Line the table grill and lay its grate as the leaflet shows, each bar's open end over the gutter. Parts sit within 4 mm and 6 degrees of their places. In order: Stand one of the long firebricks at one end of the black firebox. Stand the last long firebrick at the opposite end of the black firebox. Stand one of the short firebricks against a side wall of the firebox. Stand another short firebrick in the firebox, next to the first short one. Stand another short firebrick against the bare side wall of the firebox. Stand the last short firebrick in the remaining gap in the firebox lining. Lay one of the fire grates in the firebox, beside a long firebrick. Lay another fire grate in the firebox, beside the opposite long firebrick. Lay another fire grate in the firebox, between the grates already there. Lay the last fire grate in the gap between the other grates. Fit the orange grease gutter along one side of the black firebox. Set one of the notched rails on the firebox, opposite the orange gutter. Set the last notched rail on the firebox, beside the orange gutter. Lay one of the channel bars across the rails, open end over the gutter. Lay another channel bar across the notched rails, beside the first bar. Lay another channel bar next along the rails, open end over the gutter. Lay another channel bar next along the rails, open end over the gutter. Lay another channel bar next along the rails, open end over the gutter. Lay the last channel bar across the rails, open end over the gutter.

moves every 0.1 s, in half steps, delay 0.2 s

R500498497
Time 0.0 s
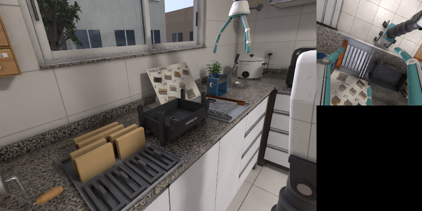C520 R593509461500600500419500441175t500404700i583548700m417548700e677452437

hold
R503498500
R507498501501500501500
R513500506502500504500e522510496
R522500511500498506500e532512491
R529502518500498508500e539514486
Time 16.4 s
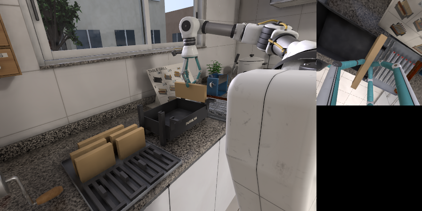C520 R539552471502600502571497570012t500480699i505507696m496507696e613497425

R500496494500500500500
hold
hold
hold
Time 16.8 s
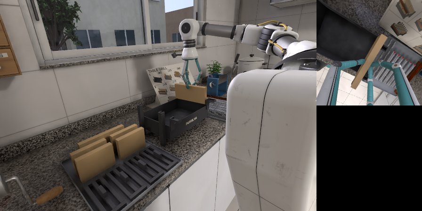C520 R540553471503600503571496570012t500480699i505507696m495507696e613498425

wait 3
R500490494
Rt500521493i490485493m510484493
hold
hold
R498492496
hold
hold
R498494496
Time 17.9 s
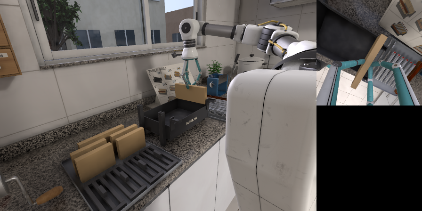C520 R539553471502600503571496570012t500480699i505507696m495507696e613498425

R500496497499500501500
R501498499497502503500
R503500497496502504500
R503506497t500522493i491485494m509484494
R501512496
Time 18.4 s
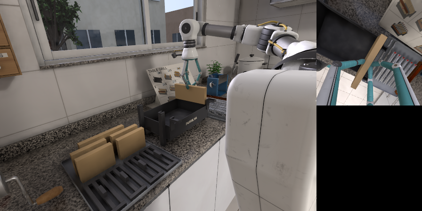C520 R539554471502600502571498570012t500480699i505507696m495507696e613498425

R500520497
R498528496
R500540497
R501550496
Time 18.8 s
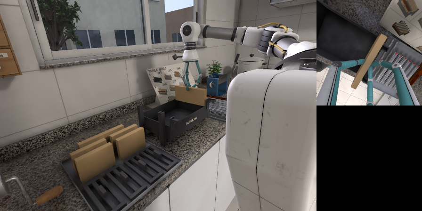C520 R540557471501600501572499570012t500479699i505506696m496506696e614500425

R504558498
R506556500
R504544501
R503530500
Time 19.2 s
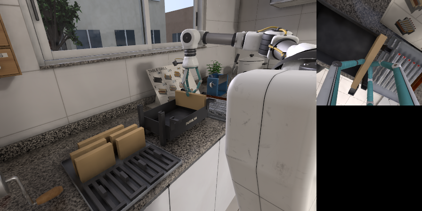C520 R540567471501600501572499570012t500479699i505506696m496506696e616504425

R501516499
hold
hold
hold
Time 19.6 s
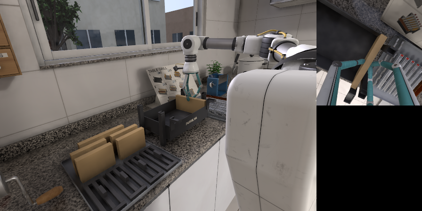C520 R540572472501600500572499570012t500479699i505506696m495506696e616506425

R498500496t500517495i493490496m507490496
Rt500506499i498496499m502496499
Rt500499500i501500500m499500500
Rt500499500i501500500m499500500
Rt500498500i502501500m498500500
Rt500498500i502501500m498501500
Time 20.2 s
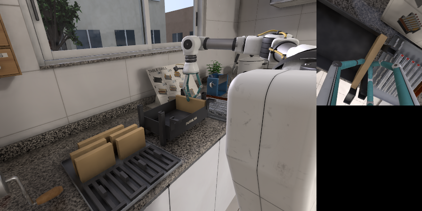C520 R540572472500600501572499570015t500477699i506508696m495508696e616506425

Rt500497500i503501500m497501500
Rt500498500m497501500
Rt500501500i502500500m497500500
Rt500503500
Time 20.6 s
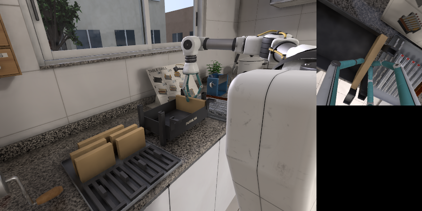C520 R540572472500600501572499570020t500474699i509509696m492509696e616506425

R500494497t500503500i501499500
R500484497
R498468496i503500500m498500500
R497440495t500497500i511504502m488504502
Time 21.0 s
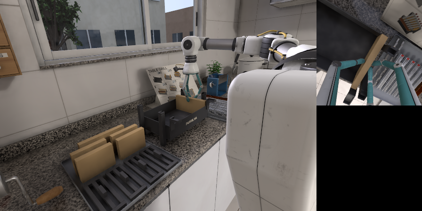C520 R540572472500600501572499570020t500477699i510509696m490510696e616506425

R492416491501502501500t500496500i515504502m485505502
R475406477501508501500i512504502m487504502e477462501
R454408462500514500500i504501501m496501501
R426426442500526500500i499500501m501499501
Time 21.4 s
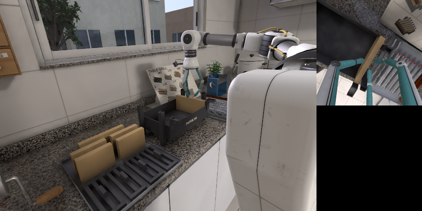C520 R540564471500600501572499569039t500474699i522513698m478514698e616504425

R405446429500536500500
R395466420500546500500
R392482417500550500500
R392494417500552500500e427484510
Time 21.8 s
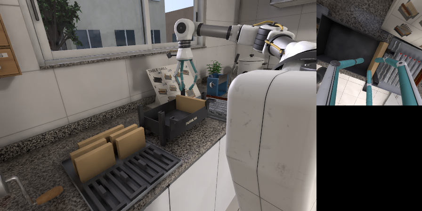C520 R527552462500600501583500556040t500473699i523513699m477513699e607497426

R392502417500552500500e424482507
R393504416500552500500
R392504417499554501500
R392504417499554501500
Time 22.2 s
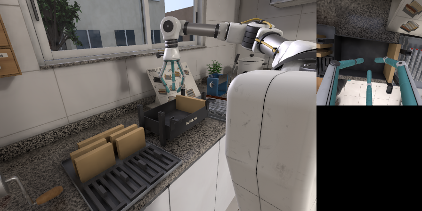C520 R512552452501600501594499535040t500473699i523513699m477513699e598495427

R392506417499554501500
R392506417500552500500
R392506417500552500500
R392506417500552500500e406488486
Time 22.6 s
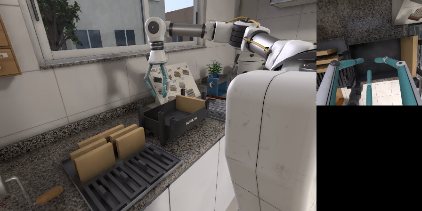C520 R496553439501600500600499507040t500473699i523513699m477513699e585493428

R392506417500554503500e404486482
R393508419500554503500
R393510416501554501500
R393512419500552500500
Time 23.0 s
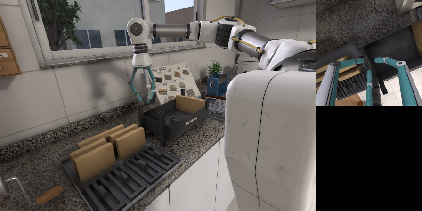C520 R479554427501600500598499480040t500473699i523513699m477513699e569491426

R392516417500552500500
R393518419501552501500
R393522416500552503500
R390530416500548503500
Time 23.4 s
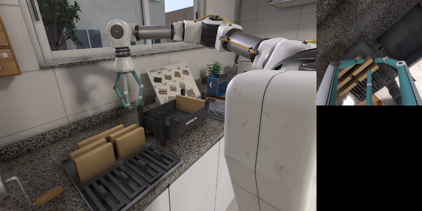C520 R463557415501600500588499453040t500473699i523513699m477513699e553489421

R390540416500542503500
R402552427501530501500
R420558437
R448552459
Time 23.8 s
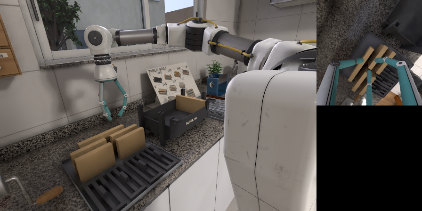C520 R446562403500600500574500433040t500473699i523513699m477513699e537491414

R472540475
R489526488
R497514495
hold
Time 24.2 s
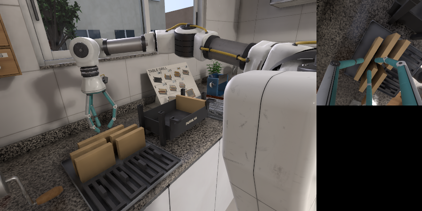C520 R438570397500600500570500429040t500473699i523513699m477513699e526496408

hold
hold
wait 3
R500500497
hold
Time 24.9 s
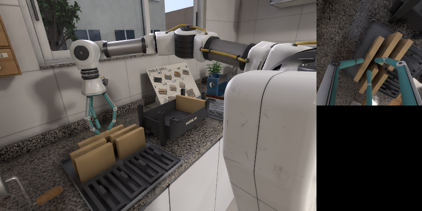C520 R437571397500600500570500429040t500473699i523513699m477513699e526497408

hold
R500508497
R500516494
R500530494
R498536496
R500538497
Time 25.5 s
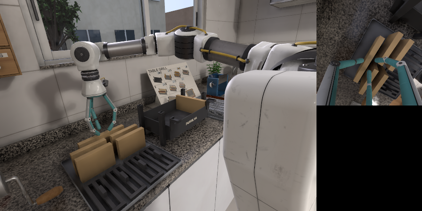C520 R437573396500600500570500429040t500473699i523513699m477513699e526497408

R500534497t500502500i498499500m502499500
R501522496t500508500i493496500m507496500
R501514496t500503500i498499500m502499500
Rt500506499i492496498m508496498
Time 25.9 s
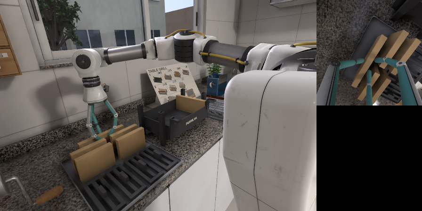C520 R437578396500600500570500429038t500475699i522513699m478513699e526500409

Rt500512496i485491494m515492494
Rt500519493i476486490m524486490
Rt500519493i482487492m518487492
Rt500523492i488487495m511487495
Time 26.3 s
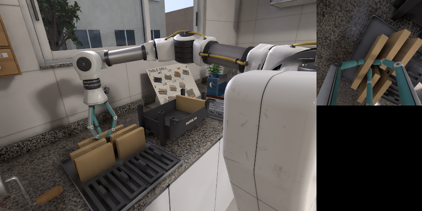C520 R437580396500600500570500429018t500480699i510508697m490508696e526501409

Rt500522493i492487496m507487496
R500494497t500521494i493486496m507486496
R500486497i493485495m507485495
R500470497t500521493i494484495m506484495
R500438497
R500406497i495484496m505484496
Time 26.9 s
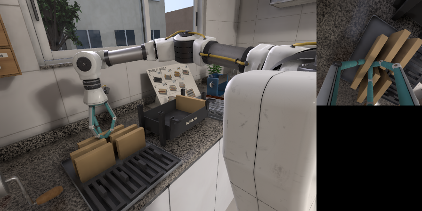C520 R437580396500600500571500429012t500480699i505507696m494507696e526501409

R504372498500492500500
R510360501500480500500i496484496m504484496e510436485
R517368505500466500500e519440490
R527388508500456500500t500523492i497483495m503484495e524448497
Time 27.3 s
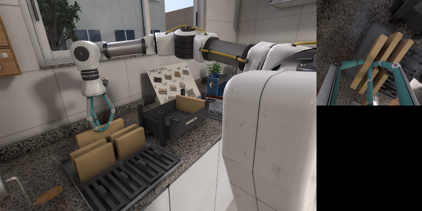C520 R437569397500600500571500430012t500479699i505506696m494506696e526496408

R535408512501448501500
R541422517501446501500i498483496m502484496
R548432521501444501500
R554438524501446501500t500524492i499483496m501484496
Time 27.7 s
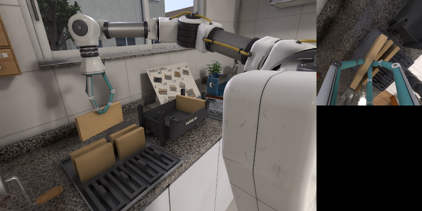C520 R441552398499600500584500445012t500478699i506505696m494505696e530487408

R560446526500444500500
R564452527500444500500
R565458529500444500500
R570464530501446501500
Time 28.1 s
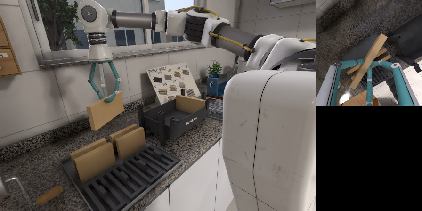C520 R448543402499600500596501472012t500478699i506505696m494505696e537483411

R570468530501446501500
R571472531499446501500
R571474531499444501500
R571476534499444501500
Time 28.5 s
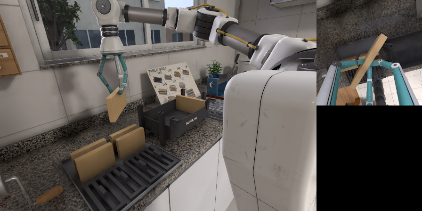C520 R460537408498600500600502504012t500478699i506505696m494505696e550482417

R571476534500444500500
R573478532500444500500
R573482532500446500500
R573486532499446501500
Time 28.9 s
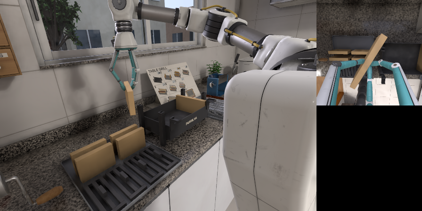C520 R470535413497600499595503530012t500478699i506505696m494505696e558483420

R579496535500446500500
R582508538500450500500
R573532532500462500500e576528520
R560556526500474500500t500525491i499484496m501484497
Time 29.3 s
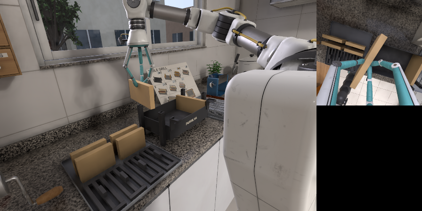C520 R481533419497600498583503556012t500478699i506505696m494505696e568485424

R538582515
R519594506
R508582499
R501560496
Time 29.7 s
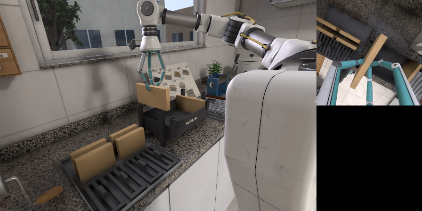C520 R492543424498600498571503570012t500478699i506505696m494505697e580492427

R501532496
R500514494
hold
R498496496499500501500
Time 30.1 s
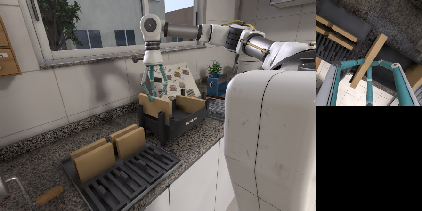C520 R492553424498600498571503570012t500478699i506505696m494505697e581496429

hold
hold
hold
R500496497
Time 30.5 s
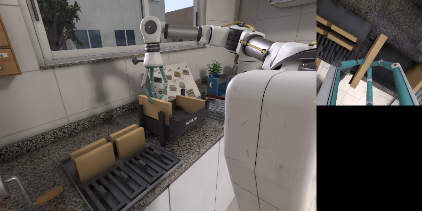C520 R492554424498600497571503570012t500478699i506505696m494505697e581497429

R501500499
R503508500499498501500
R503514500
R503520497
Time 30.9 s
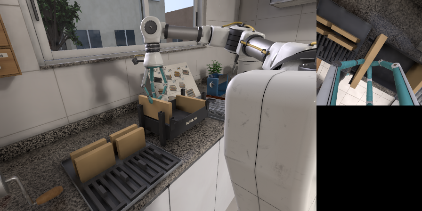C520 R492555424497600497571504570012t500478699i506505696m494505697e581497429

R501526496t500526490i500484496
R500538494
R498550496
R497560495
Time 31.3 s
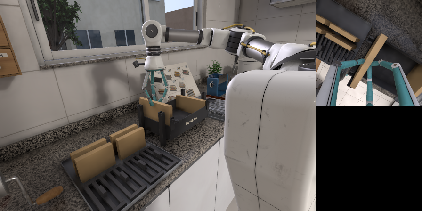C520 R492558424497600497571505571012t500478699i506505696m494505697e582499429

R495560493
R495548490e499522504
R495534490e500514503
R498518493e501506501
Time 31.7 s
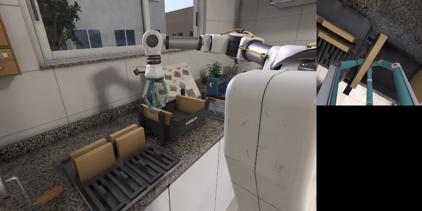C520 R492567424497600497571505571012t500478699i506505696m494505697e582503430

R498508496
hold
hold
hold
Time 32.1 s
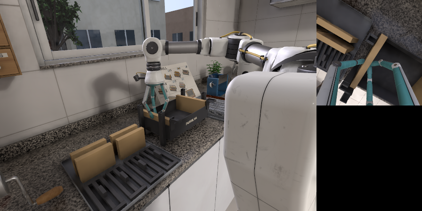C520 R491572424497600497571504571012t500478699i506505696m494505697e582505430

R500494497
hold
hold
hold
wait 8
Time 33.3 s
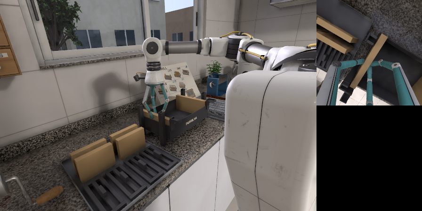C520 R491572424497600497571504571012t500478699i506505696m494505697e582505430

hold
R500498497t500515496i499494499m502493498
Rt500501500i500499500m500499500
Rt500499500i501500500m499500500
R500498497t500499500i502500500m498500500
Rt500499499i503501500m497501500
Rt500499499i503501500m497501500
Rt500499499
Rt500499500
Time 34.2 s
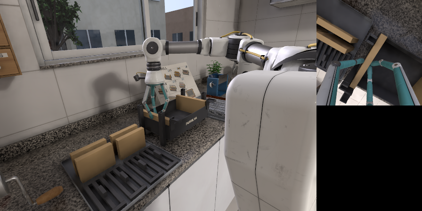C520 R491572424497600497570505571018t500475699i508507696m492507697e582505430

R500494497
R498484496i507503501m493503501
R498462496500502500500t500497501i511505502m488506502
R497430495500504500500t500499501i511505503
R492412491501514499500t500500501i507503502m493503502
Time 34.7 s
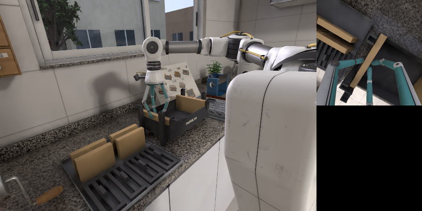C520 R491571424497600496571505571026t500473699i513509697m487509697e582505430

R484418485501526499500i504502501
R476442479501540499500t500501500
R469472475501548499500
R466492472501552499500m499500500
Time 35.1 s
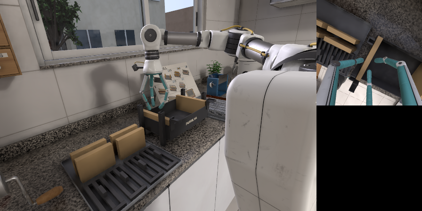C520 R490560423497600497576504565040t500473700i522513699m478513700e581500429

R463504472501554499500
R461508471501554499500
R461510471501554499500e466490494
R461510471501554499500
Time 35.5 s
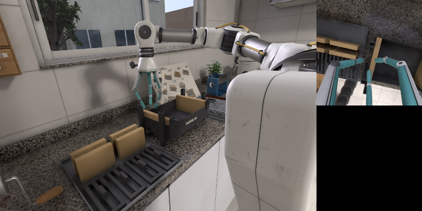C520 R485558419497600498591503542040t500473700i523513699m477513700e575497428

R463510472501554499500
R463512472501556499500
R463512472501554499500
R461512471500554500500
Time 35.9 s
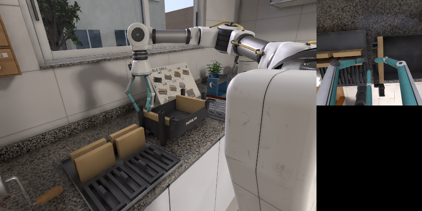C520 R479560415498600499599502514041t500473700i523513699m477513700e569495427

R461510471500554500500
R463510472500554500500
R463512472501554499500
R463512472501554499500
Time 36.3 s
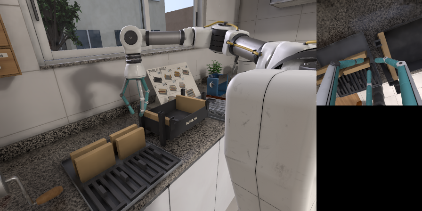C520 R473562412498600500599502485041t500473700i523513699m477513700e563495426

R463512472500554500500
R463512472499554499500
R463514472499554499500
R461516471499552499500
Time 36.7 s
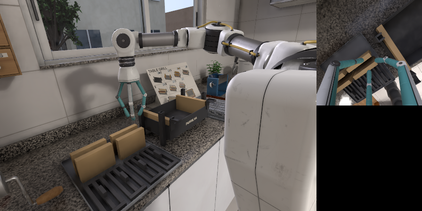C520 R468564408499600501591501458041t500473700i523513699m477513700e557495424

R458520468500548500500e458502484
R461524471500538500500e461500484
R470524476500526500500e470508489
R479522484e477510493
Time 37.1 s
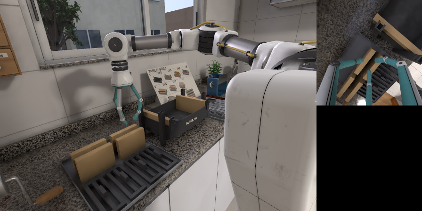C520 R462567404500600500576500435041t500473700i523513699m477513700e550495422

R490516491
hold
R498504496
hold
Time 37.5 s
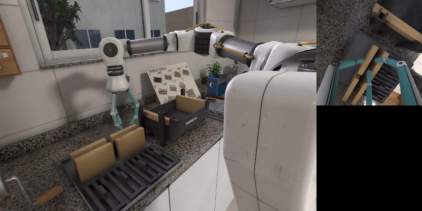C520 R459571402500600500570500429041t500473700i523513699m477513700e546496420

hold
R500498497
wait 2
R500506497
R500516494
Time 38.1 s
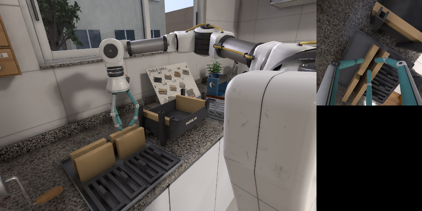C520 R459571402500600500570500429041t500473700i523513699m477513700e546496420

R500528494
R500536494
R500536497
R500534497t500503500i498499500m503499500
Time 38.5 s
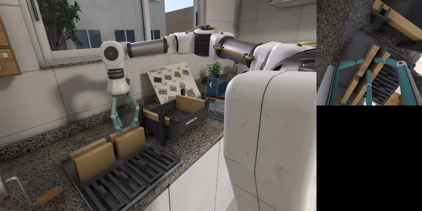C520 R459574402500600500570500429041t500473700i523513699m477513700e546497420

R500522497t500509500i493496500m508496500
R500514497t500502500i499499500m502499500
Rt500506498i493496498m508496498
Rt500510496i488493495m512493495
